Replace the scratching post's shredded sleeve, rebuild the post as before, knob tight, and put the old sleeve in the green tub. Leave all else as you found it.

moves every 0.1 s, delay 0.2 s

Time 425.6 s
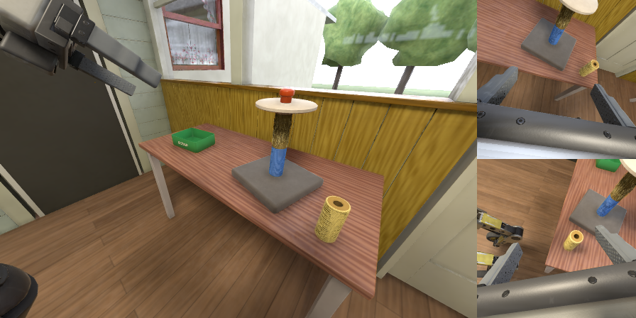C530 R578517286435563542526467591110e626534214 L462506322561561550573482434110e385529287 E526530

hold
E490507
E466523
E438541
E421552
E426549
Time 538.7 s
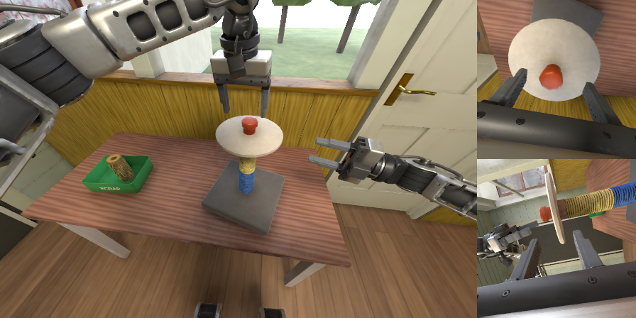C544 R549569331409500541500600500050e626552244 L504549342510598516404505529084e433515309 E503544

L490496482509493493500
L493497487506495495500
L496499492503497497500
hold
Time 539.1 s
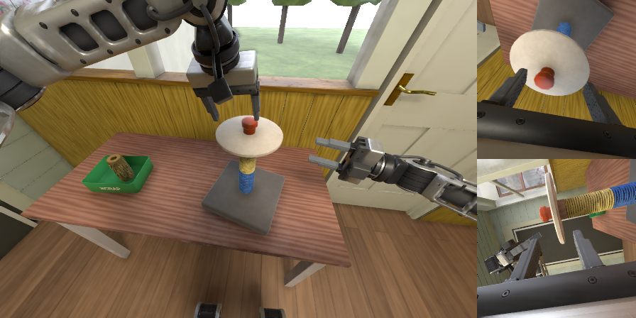C544 R549569331409500541500600500050e626552244 L499547333519592533402514517084e419515305 E503544

L500500499
hold
hold
hold
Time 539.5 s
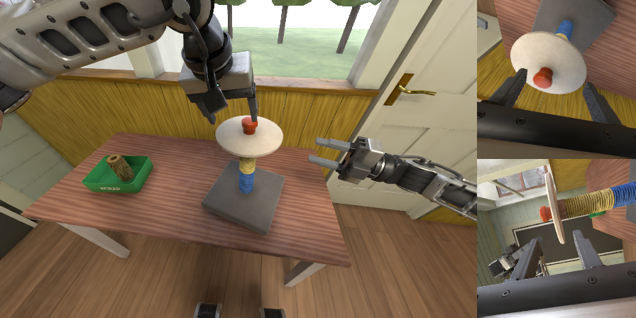C544 R549569331409500541500600500050e626552244 L498546331521591537402516515084e417516304 E503544

hold
hold
hold
hold
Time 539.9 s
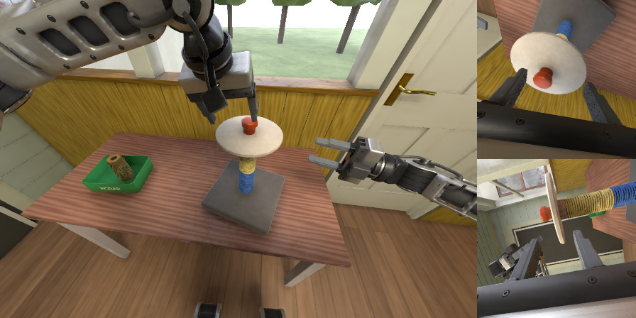C544 R549569331409500541500600500050e626552244 L498546331521591536402516515084e417516304 E503544

hold
hold
hold
hold
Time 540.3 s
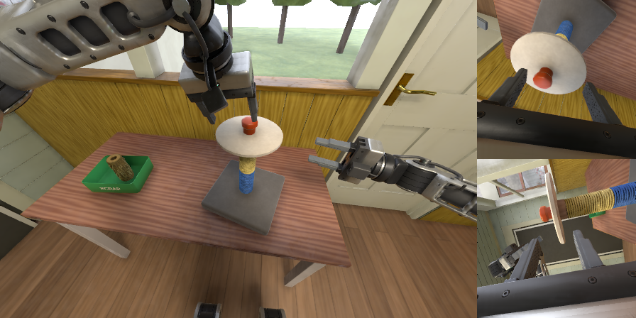C544 R549569331409500541500600500050e626552244 L498546331521591536402516515084e417516304 E503544

done
